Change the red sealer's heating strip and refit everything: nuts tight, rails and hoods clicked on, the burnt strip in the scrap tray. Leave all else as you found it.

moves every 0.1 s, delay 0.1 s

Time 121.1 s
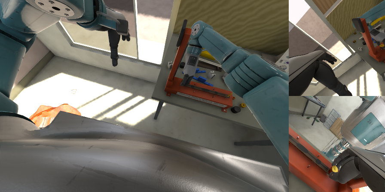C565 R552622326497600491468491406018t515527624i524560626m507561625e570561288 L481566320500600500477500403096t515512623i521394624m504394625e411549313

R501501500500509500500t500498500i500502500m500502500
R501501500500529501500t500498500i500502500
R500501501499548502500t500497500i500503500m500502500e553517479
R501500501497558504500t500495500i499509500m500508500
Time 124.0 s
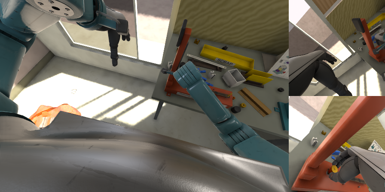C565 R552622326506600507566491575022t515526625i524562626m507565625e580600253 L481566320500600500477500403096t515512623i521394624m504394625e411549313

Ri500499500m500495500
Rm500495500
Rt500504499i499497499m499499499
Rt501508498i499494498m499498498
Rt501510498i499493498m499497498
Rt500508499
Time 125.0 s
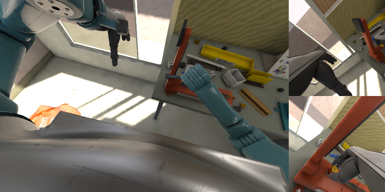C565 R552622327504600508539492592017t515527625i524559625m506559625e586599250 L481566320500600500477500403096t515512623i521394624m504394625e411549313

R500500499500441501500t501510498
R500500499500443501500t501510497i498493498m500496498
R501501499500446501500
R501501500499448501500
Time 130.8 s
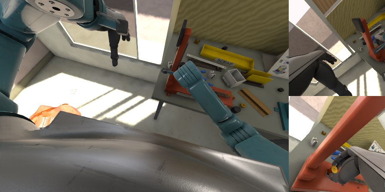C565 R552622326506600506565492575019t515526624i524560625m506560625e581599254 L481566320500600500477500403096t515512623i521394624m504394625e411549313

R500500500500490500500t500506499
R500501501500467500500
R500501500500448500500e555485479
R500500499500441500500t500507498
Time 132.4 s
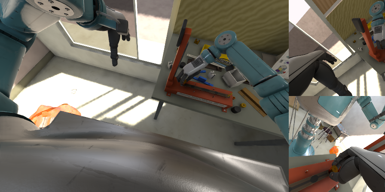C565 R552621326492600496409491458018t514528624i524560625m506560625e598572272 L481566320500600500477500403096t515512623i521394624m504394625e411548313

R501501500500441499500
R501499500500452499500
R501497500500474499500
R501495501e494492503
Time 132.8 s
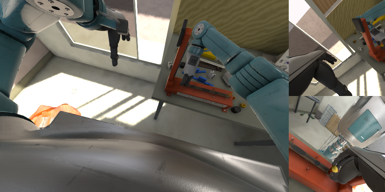C565 R552621325496600491462491408018t514527624i524560625m506560625e574562287 L481566320500600500477500403096t515512623i521394624m504394625e411548313

R501493500t501505499i499497499m500496499e504493501
R501491500t501506499e507493500
R501490500t501507499i499496499m500495498e507494500
R500492500t502509498e506495501
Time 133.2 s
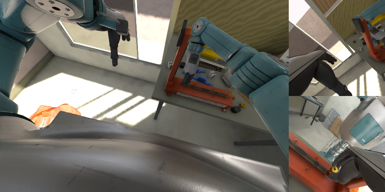C565 R552618326497600492464491407018t514527624i524560625m507560625e573559288 L481566320500600500477500403096t515512623i521394624m504394625e411549313

R500496500t501506499i500497499m499497498
hold
hold
R503499503501518500500e518499496
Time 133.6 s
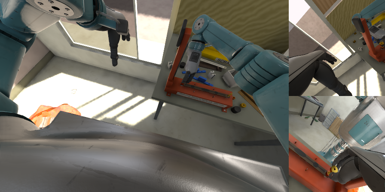C565 R552616326497600492464491407018t515526624i524560625m506559625e575558288 L481566320500600500477500403096t515512623i521394624m504394625e411549313

R507498507501537499500m500498500
R514498513501545499500
R518500518501545499500i499498499
R520506520501545499500m500497499
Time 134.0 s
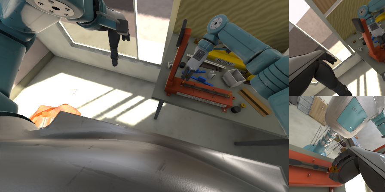C565 R556616330495600495424493436018t515527624i524560625m506560625e586559285 L481566320500600500477500403096t515512623i521394624m504394625e411549313

R520514520501545499500t500508498i499496499m500495498
R518522517501545499500
R514528514500544498500
R511531511500544498500e525515473
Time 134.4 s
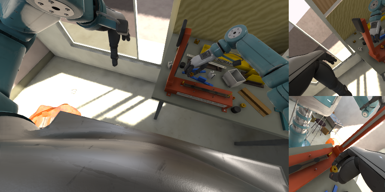C565 R564623338496600499400496497018t514527624i524560625m506559625e598564276 L481566320500600500477500403096t515512623i521394624m504394625e411549313

R509530509500543498500
R506524506500534499500
R503518504501522500500
R501516502501511500500
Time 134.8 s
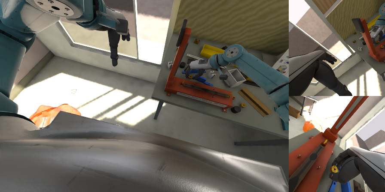C565 R567633342498600499413498549018t514527624i524560625m506559625e606569266 L481566320500600500477500403096t515512623i521394624m504394625e411549313

R501515500t501505499i500497499m500497499
R500511500
R500507500
hold
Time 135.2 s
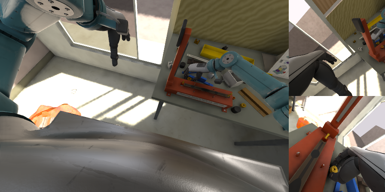C565 R567639342498600500416498555018t514526624i524560625m506559625e606572265 L481566320500600500477500403096t515512623i521394624m504394625e411549313

hold
hold
Rt500503500i500499500m500499500
Rt500501500i500501500m500500501
Rt500499500m500501500
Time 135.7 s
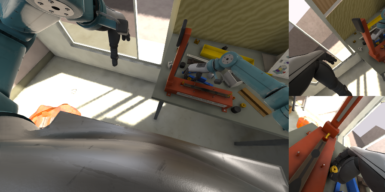C565 R567639342498600500416498554018t514526624i524560625m506559626e606572265 L481566320500600500477500403096t515512623i521394624m504394625e411549313

Rt500498500i500502500m500502500
Rt500497500i500502500m500503499
Rt500496500i500503500m500503500
Rt500491500i500510500m500510500
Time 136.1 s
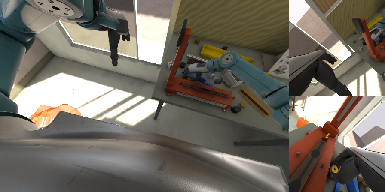C565 R567639342498600500416498554022t514525624i525562625m506562625e606572265 L481566320500600500477500403096t515512623i521394624m504394625e411549313

Rt501490500
Rt501491500
Rt501494500i499503500
R500494500
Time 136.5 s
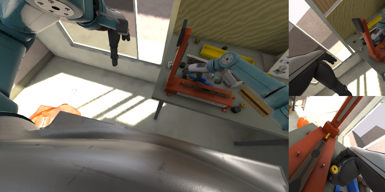C565 R567639342498600500416498554039t515517624i525571625m506571626e606572265 L481566320500600500477500403096t515512623i521394624m504394625e411549313

R500483500
R498473499500508499500t500501501
R495468494499521499500t500507500i500498500m500498499
R489466488499529500500t500504500i500499500m500501500
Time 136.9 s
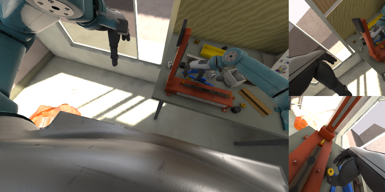C565 R567631341499600500421499561041t515515624i524572625m506571626e609570263 L481566320500600500477500403096t515512623i521394624m504394625e411549313

R484465485500531500500m501500500e518490483
R479469482500531500500t500505500i500498500m500499500e509499487
R475479477499532500500t500501500i500501500m500501500
R475489476500530500500t500505500i500499500m500499500
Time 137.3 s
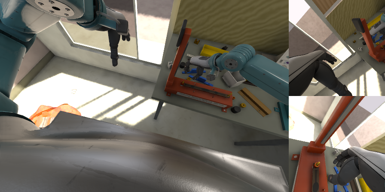C565 R560618334500600500455500589035t515521624i524570625m506571625e617565257 L481566320500600500477500403096t515512623i521394624m504394625e411549313

R479498480500523500500t500501500i500502500m500501500
R485505486500514500500
R493511494t500499500m500501500
R498514499
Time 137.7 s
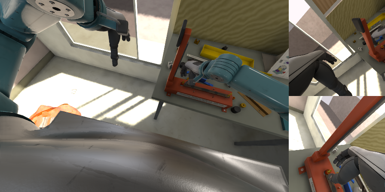C565 R552618327500600500483500598034t515522624i524572625m506571625e614571256 L481566320500600500477500403096t515512623i521394624m504394625e411549313

R500516500
R500515500
R500511500
R500507500
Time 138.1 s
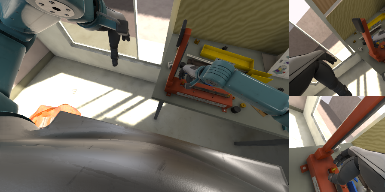C565 R552624327500600500483500598035t515522624i524572625m506572625e613574256 L481566320500600500477500403096t515512623i521394624m504394625e411549313

hold
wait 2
Rt500505500i500495500m500495500
hold
Ri500495500m500495500
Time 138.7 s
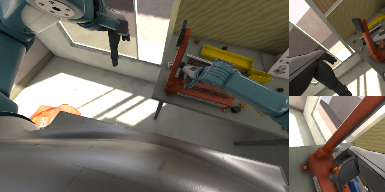C565 R552625327500600500483500598034t515522624i524571625m506571625e612574255 L481566320500600500477500403096t515512623i521394624m504394625e411549313

Rt500504500i500495500m500495500
Rt500504500i500495500m500495500
Ri500495500m500495500
Rt499504500i500495500m500495500
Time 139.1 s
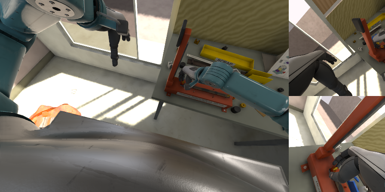C565 R552625327500600500483500598021t516528624i524564625m506564625e612574255 L481566320500600500477500403096t515512623i521394624m504394625e411549313

Rt499504500i500495500m500495500
Rt500504500i500495500m500495500
Rt500504500i500495500m500495500
Rt500499500i500495500m500495500
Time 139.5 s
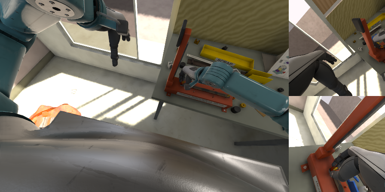C565 R552625327500600500483500598011t515532624i524559626m506558626e612574255 L481566320500600500477500403096t515512623i521394624m504394625e411549313

Ri500499500m500494500
Rt501505499i500498499m500499499
Rt501507499
R500497500t501508498i500498499m500500498
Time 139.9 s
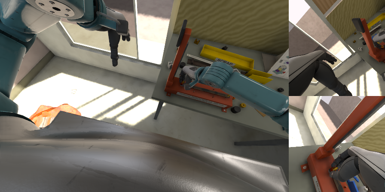C565 R552625327500600500483500598009t515530625i524556626m506554626e612574255 L481566320500600500477500403096t515512623i521394624m504394625e411549313

R500491500m500498499
R500486500t500505499i499497499
R500485500
R500485500
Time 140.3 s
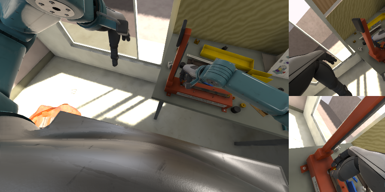C565 R552622326500600500483500598008t515533624i524556625m506556625e613573256 L481566320500600500477500403096t515512623i521394624m504394625e411549313

R500485500
R501487508500497500500e502490507
R502492525500492500500e497488514
R503502538500487500500
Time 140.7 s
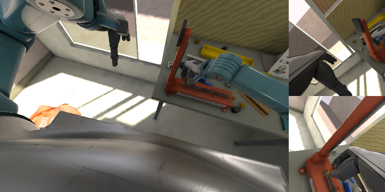C565 R552616328500600500481500598008t515533625i524556625m506556626e614570257 L481566320500600500477500403096t515512623i521394624m504394625e411549313

R503517540500485500500
R502530535500485500500
R502539527500485500500
R502539519501486500500
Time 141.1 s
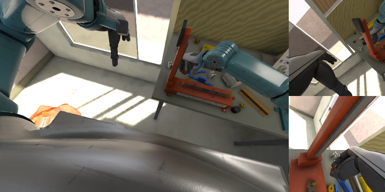C565 R553622343500600499462501592008t515533625i524556625m506556626e608569265 L481566320500600500477500403096t515512623i521394624m504394625e411549313

R501532512501490500500
R500524507501494500500
R500519503
R500514500500499500500
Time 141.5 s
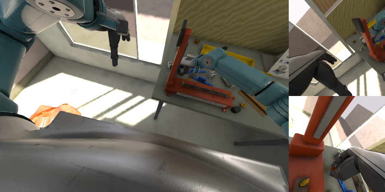C565 R553635349500600500448500585008t515533625i524556625m506556626e602572268 L481566320500600500477500403096t515512623i521394624m504394625e411549313

R500509500
R500505500
hold
hold
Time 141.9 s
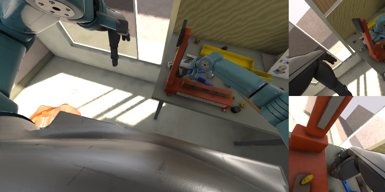C565 R553639350500600500447500585008t515533625i524556625m506556626e600574269 L481566320500600500477500403096t515512623i521394624m504394625e411549313

hold
Rt500502500i500499500m500499500
Rt500499500i500501500m500501500
Ri500501500m500501500
Rt500498500i500502500m500502500
Rt500497500i500503500m500503500
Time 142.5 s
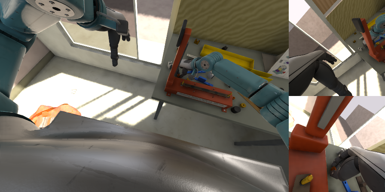C565 R553639350500600500447500585010t515532625i524558626m507557626e600574269 L481566320500600500477500403096t515512623i521394624m504394625e411549313

Rt500494500i500507500m500507500
Rt500488499i500512499m500514499
Rt500487499i500513499m500512499
Rt500489500i499511499m500506500
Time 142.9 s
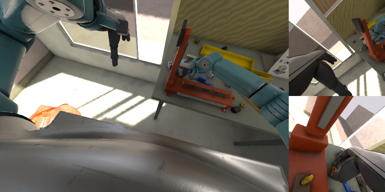C565 R553639350500600500447500585025t515526624i524566625m507566625e600574269 L481566320500600500477500403096t515512623i521394624m504394625e411549313

R501500500t500493500i499503500
R500491500t500501501i500503501m500501501
R501481499500501500500t500507500i500499501m500499500
R507474493500508500500t500508499i500499500
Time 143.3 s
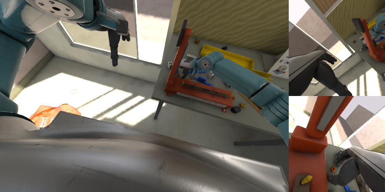C565 R553637350500600500447500585037t515519624i524573625m507570625e601574268 L481566320500600500477500403096t515512623i521394624m504394625e411549313

R515473484500517500500t500502500i500499500
R521473478500521501500
R525474474500522501500t500502500i500499500m500498500e528491476
R528478471500522500500t500500501m500499500
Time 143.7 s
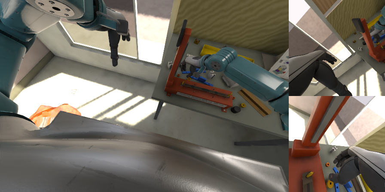C565 R560626342500600500469500595032t515524624i524572625m507569625e609571262 L481566320500600500477500403096t515512623i521394624m504394625e411549313

R530483469499522500500t500501500i500499500
R529492465499522500500t500503500i500498500m500499500
R526499463500522500500t500501500i501500500m500501500
R522504467500522500500i500498500
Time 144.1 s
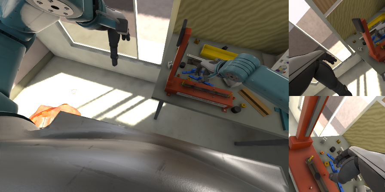C565 R573619328500600500501500600028t515526624i524571625m506568625e620568250 L481566320500600500477500403096t515512623i521394624m504394625e411548313

R518506473499521500500t500499500i500498500
R512507481499517500500t500499500
R507505489500511500500
R504502496500506500500
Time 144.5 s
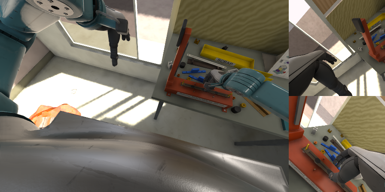C565 R580622318500600500528500596028t515525624i524569625m507569625e623569241 L481566320500600500477500403096t515512623i521394624m504394625e411548313

hold
R500500500
hold
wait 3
R500507500t500505500i500496500m500495500
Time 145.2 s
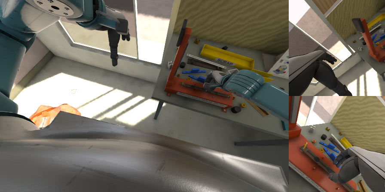C565 R580622317500600500531500595028t515525624i524569625m507569625e623569240 L481566320500600500477500403096t515512623i521394624m504394625e411548313

R500513499
R499513499t500505500i500496500m500495500
R499509499t500504500i500496500m500495500
R500505500t500504500i500496500m500495500
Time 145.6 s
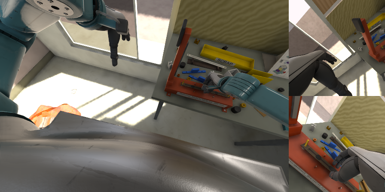C565 R580626317500600500531500595020t515530624i524565625m507564625e623571240 L481566320500600500477500403096t515512623i521394624m504394625e411548313

Rt500504500i500496500m500495500
Rt500499500i500495500m500501500
Rt500502499i500499500m500499499
Rt500505499m500498499
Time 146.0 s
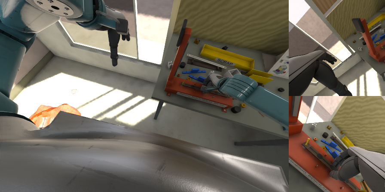C565 R580627317500600500531500595015t515531625i524561626m507561626e622571239 L481566320500600500477500403096t515512623i521394624m504394625e411548313

hold
hold
R500500500i500498499m500497499
R500497500
R500494500
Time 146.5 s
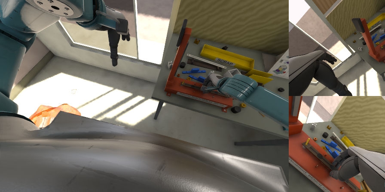C565 R580627317500600500531500595015t515532625i524562625m507561626e622571239 L481566320500600500477500403096t515512623i521394624m504394625e411548313

R500489500
R500486500e503491503
R500484500
R500484500
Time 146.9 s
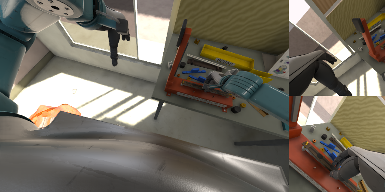C565 R580622317500600500531500595015t515531625i524561625m507561626e623569240 L481566320500600500477500403096t515512623i521394624m504394625e411549313

R500484500
R500485500
R500491500
hold
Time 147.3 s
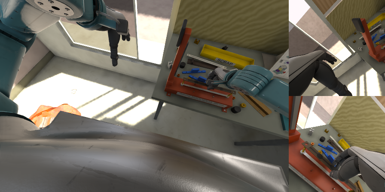C565 R580616317500600500531500595015t515531625i524561625m507561626e624567241 L481566320500600500477500403096t515512623i521394624m504394625e411549313

hold
B501499500
B509497500
B523494500
R501501502499500500500 B538491500
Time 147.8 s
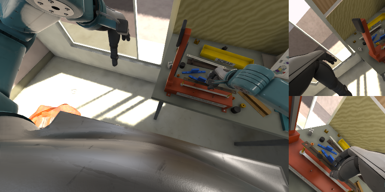C564 R580615317500600501531499595015t515531625i524561625m507561626e625566242 L481566320500600500477500403096t515512623i521394624m504394625e411549314

B547489500
R501501502 B550488500
B545488500
B534491500
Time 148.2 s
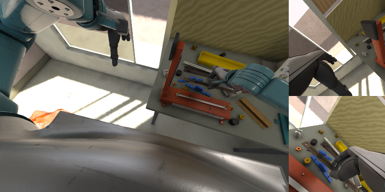C565 R580616317500600500531500595015t515531625i524561625m507561626e624566241 L481566320500600500477500403096t515512623i521394624m504394625e411549313

Rt501504499i499499500m499497499 B518495500
hold
hold
hold
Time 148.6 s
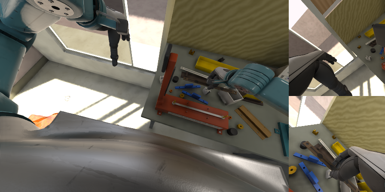C565 R580616317500600499531501595015t516531625i524562625m506561625e624566240 L481566320500600500477500403096t515512623i521394624m504394625e411548313

hold
hold
hold
hold
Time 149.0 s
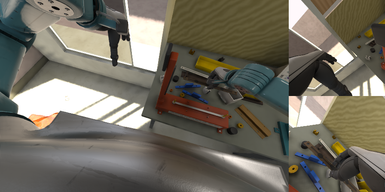C565 R580616317500600500531500595015t516531625i523562626m506561625e624566241 L481566320500600500477500403096t515512623i521394624m504394625e411549313

R510499510500501500500
R521498520500503500500
R530497529500503500500
R536498534500503500500
